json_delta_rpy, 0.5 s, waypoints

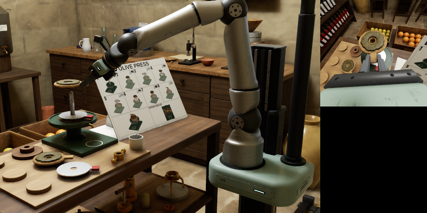R 356 -471 245, 28 -72 -64, -94 -35 -1, 20. Base. Camera 1259 577 548, -76 -59 -28, -62 79 -1

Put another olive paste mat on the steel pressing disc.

{"arm": {"position": {"x": -8.4, "y": 1.0, "z": 0.0}, "rotation": {"roll": 0.1, "pitch": 0.1, "yaw": -0.3}, "grip": 0.00}, "base": {"forward": -0.3, "left": 0.0, "turn_left": 0.0}}
